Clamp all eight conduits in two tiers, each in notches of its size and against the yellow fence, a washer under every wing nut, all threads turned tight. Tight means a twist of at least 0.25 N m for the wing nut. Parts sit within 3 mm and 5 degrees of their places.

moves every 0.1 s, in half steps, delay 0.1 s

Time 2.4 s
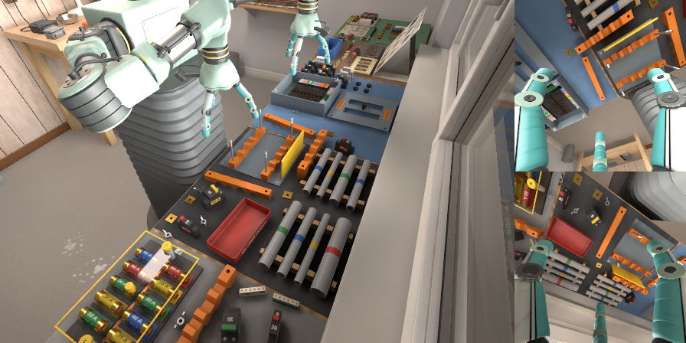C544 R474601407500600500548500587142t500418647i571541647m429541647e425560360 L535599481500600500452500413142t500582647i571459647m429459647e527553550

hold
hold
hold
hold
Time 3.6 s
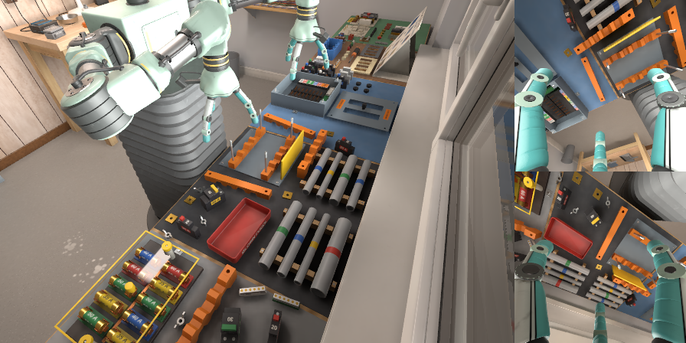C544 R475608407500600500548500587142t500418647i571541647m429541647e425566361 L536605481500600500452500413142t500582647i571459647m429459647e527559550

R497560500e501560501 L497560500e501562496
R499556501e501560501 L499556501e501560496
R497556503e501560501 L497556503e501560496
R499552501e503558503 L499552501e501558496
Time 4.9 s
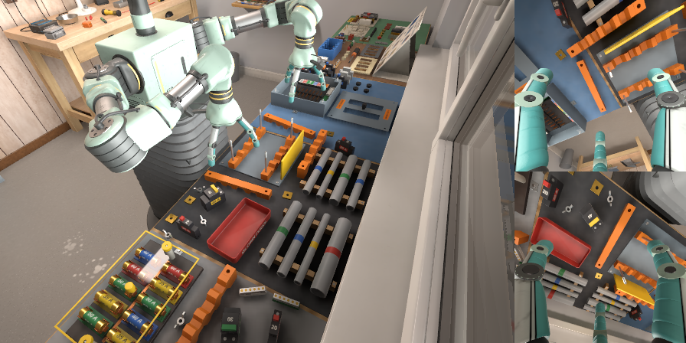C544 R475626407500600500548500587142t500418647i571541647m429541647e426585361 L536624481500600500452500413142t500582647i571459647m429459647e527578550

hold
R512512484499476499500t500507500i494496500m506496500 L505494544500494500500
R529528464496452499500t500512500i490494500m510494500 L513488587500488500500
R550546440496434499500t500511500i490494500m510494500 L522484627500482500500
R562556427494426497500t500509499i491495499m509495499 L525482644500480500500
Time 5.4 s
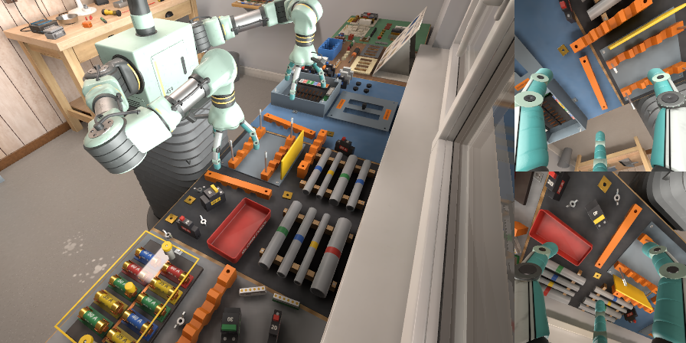C544 R478630403500600499532501595126t500429647i562535647m439535647e425585360 L537623491500600500456500410142t500582647i571459647m429459647e525577559

R568560421494424497500t500506500i491495500m509495500 L527482648500478500500
R566560420494420497500t500505500i490495500m510495500 L524482640500478500500
R562558421494418497500t500506500i490494500m510494500 L516486602
R559554424493416499500t500507500i490494500m510494500 L507492559
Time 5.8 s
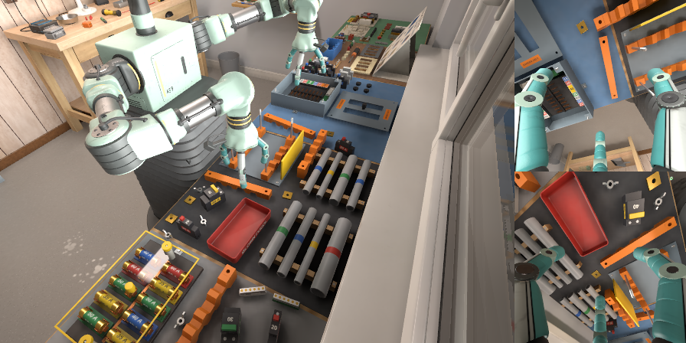C544 R489639391502600497491503600104t500436647i550529647m450529647e425587361 L542620512500600499466499406142t500582647i571459647m429459647e518577577

R558552428493416496500t500508500i490494500m510494500
R558552428493416496500t500508500i490494500m510494500
R559556424493416496500t500508500i490494500m510494500
R562560421493418496500t500508500i490494500m510494500 L497496500
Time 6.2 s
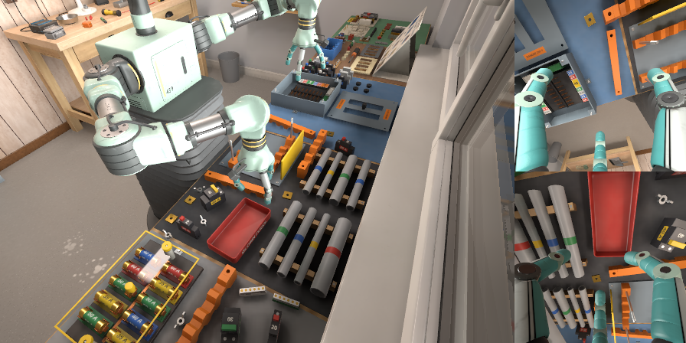C544 R499647380505600495449506586080t500446647i539522647m461522647e428589362 L542620515500600500467500406142t500582647i571459647m429459647e517578579

R561560425493418496500t500509500i495498500m505498500
R553560434494420497500t500511500i496498500m504498500
R537564453494436497500t500512500
R522566471496454499500t500505499i490494498m510494498
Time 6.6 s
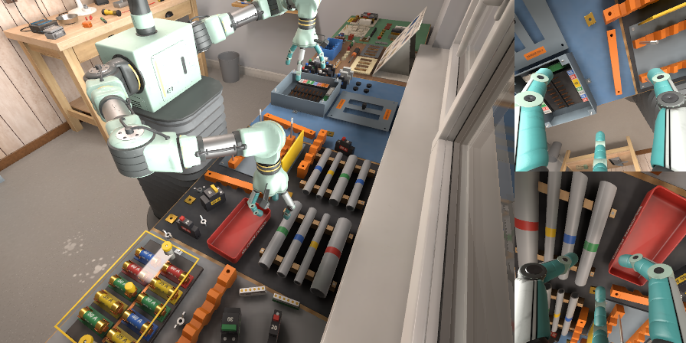C544 R508657369508600495419509558063t500459647i533519647m467519647e433593364 L542620515500600500467500406142t500582647i571459647m429459647e517577579

R508556486t500502500i499499500m501499500
R503536494499488499500t500502500
hold
hold
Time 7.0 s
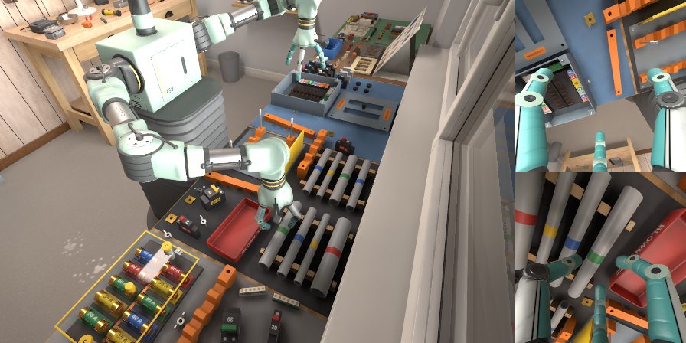C544 R509665367509600495413510548057t500462647i531518647m469518647e434597365 L542620515500600500467500406142t500582647i571459647m429459647e517577579

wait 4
R496496501 L497496500
hold
L496494499
hold
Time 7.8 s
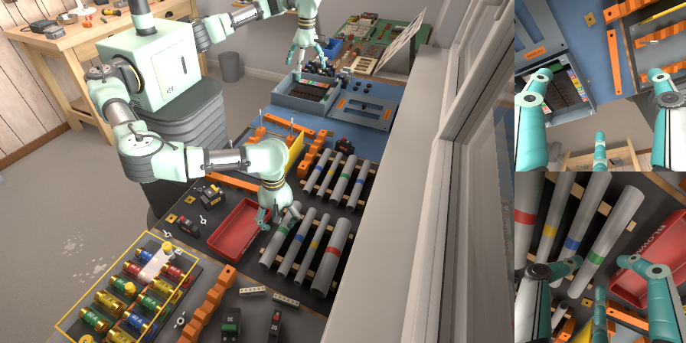C544 R509665368509599495413510548057t500463647i532518647m468518647e434597365 L542620515500600500467500406142t500582647i571459647m429459647e517577579

R497496500
hold
hold
R500526500
R503552497
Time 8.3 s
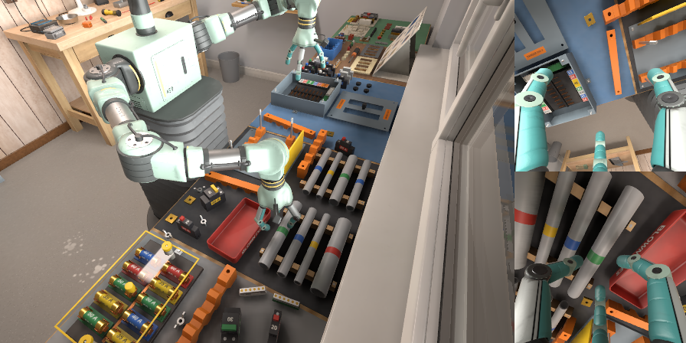C544 R509665367509599495413510548057t500463647i532518647m468518647e434597365 L542620515500600500467500406142t500582647i571459647m429459647e517577579

R504572499
R504570496
R503548497
hold
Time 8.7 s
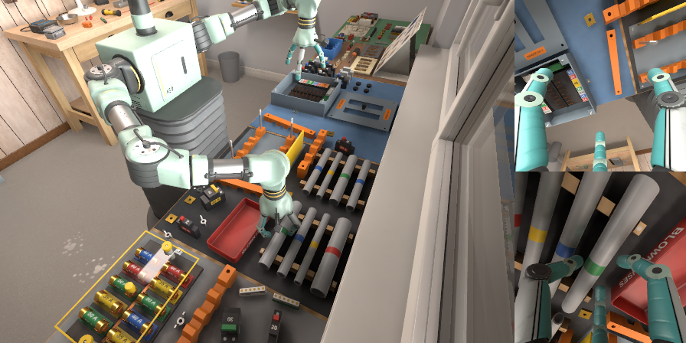C544 R510675367509600495413510548057t500463647i532518647m468518647e435604366 L542620515500600500467500406142t500582647i571459647m429459647e517577579

hold
hold
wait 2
Rt500508500i492496500m508496500
Rt500512500i489494500m511494500
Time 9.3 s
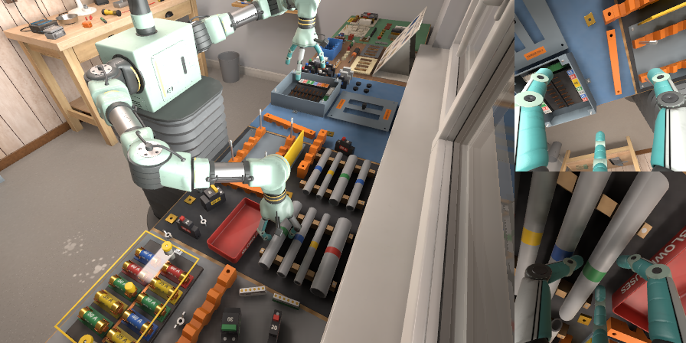C544 R510677367509599495413510548057t500463647i532518647m469518647e435604366 L542620515500600500467500406142t500582647i571459647m429459647e517577579

R496498501t500512500i489494500m511494500
Rt500501499i499499499m501499499
Rt500505497i496496497m504496497
Rt500509496i491494495m509494495
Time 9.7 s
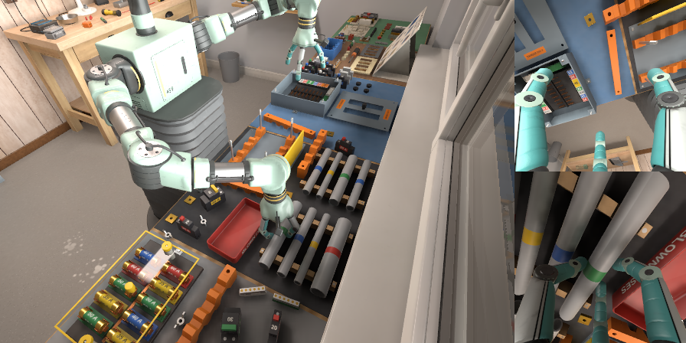C544 R510677367509599495413510548042t500468647i524515647m476515647e435604366 L542620515500600500467500406142t500582647i571459647m429459647e517577579

R497498500t500512496i489493495m512492495
Rm510493495
Rt500513496i491493496m509493496
hold
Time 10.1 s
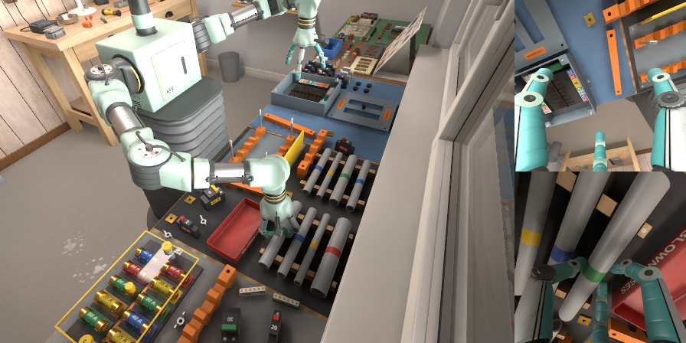C544 R510677367509599495413510548034t500469647i518513644m482513644e435604366 L542620515500600500467500406142t500582647i571459647m429459647e517577579

hold
hold
R496486501
R494464503
R493430504499498499500
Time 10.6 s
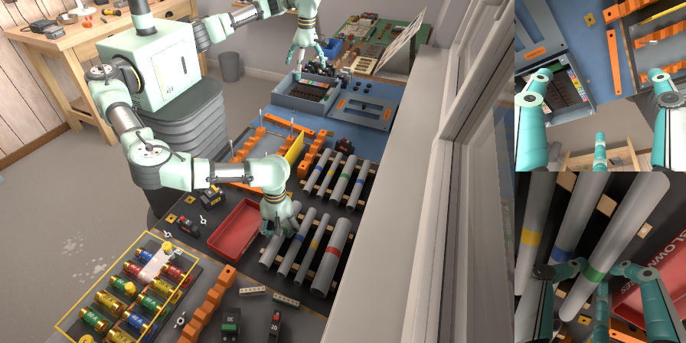C544 R510676367509599495413510548032t500469647i516513644m484513644e435604366 L542620515500600500467500406142t500582647i571459647m429459647e517577579

R492394503499496499500
R493366504500492500500
R493352507500488500500
R492356526500478503500
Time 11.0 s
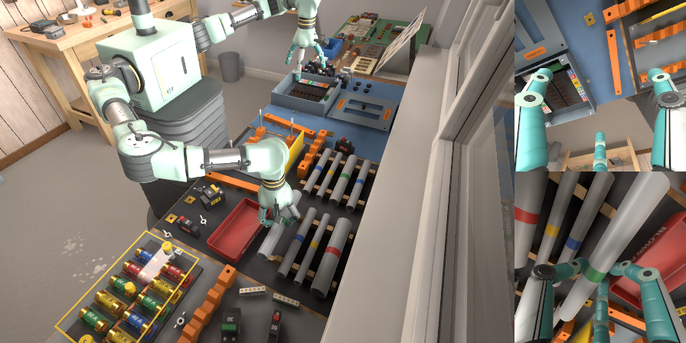C544 R509658368509599495412511545032t500470646i516513644m484514644e433593365 L542620515500600500467500406142t500582647i571459647m429459647e517577579

R488374555500464503500
R483404589499448504500
R477438619499438504500
R474466636499432504500
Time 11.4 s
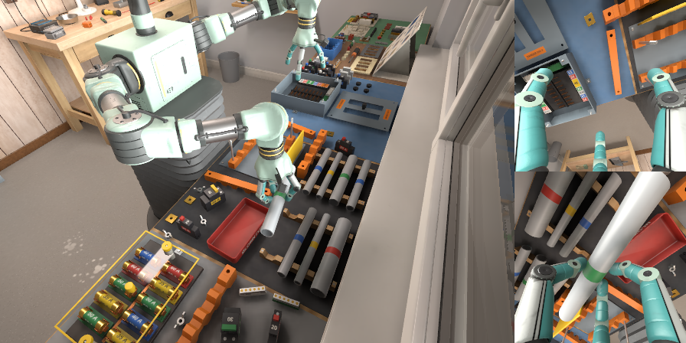C544 R508642378509600496403509524032t500470646i516513644m484514644e433582365 L542620515500600500467500406142t500582647i571459647m429459647e517577579

R472484645500430506500
R470492649500430506500
R472496650500430506500 L497498500
R472498650499430504500
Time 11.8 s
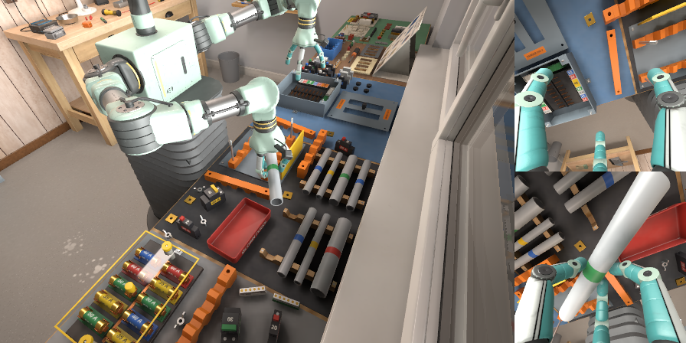C544 R504640401507600498401507487032t500470646i516513644m484514644e437579368 L542620515500600500467500406142t500582647i571459647m429459647e517577579

R472498650499430504500
R472496650499430504500
R470496649500430506500
R470498649500430506500
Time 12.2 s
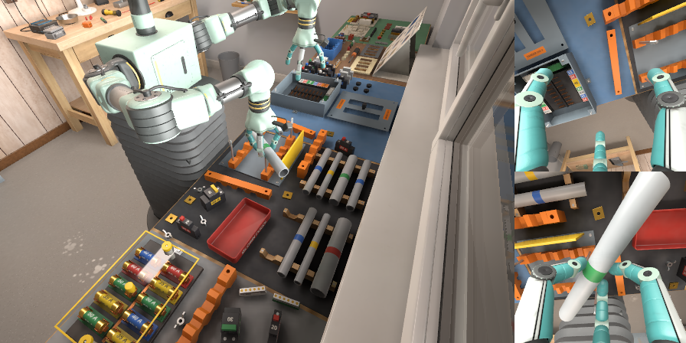C544 R500640424505600499412504452032t500470646i516513644m484514644e446577376 L542620515500600500467500406142t500582647i571459647m429459647e517577579

R470502649500432506500 L497496500
R473516643499434504500
R474538631499434504500e569526578
R479570602499442504500
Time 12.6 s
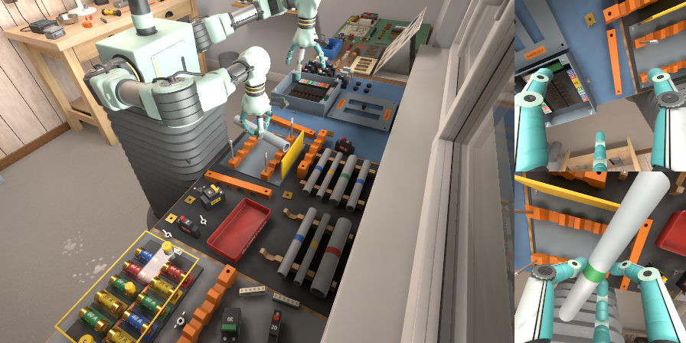C544 R496642446502600500435501424032t500470646i516513644m484514644e456577388 L542620515500600500467500406142t500582647i571459647m429459647e517577579

R486604564500456503500
R492620531500474503500
R495616511
R494590503
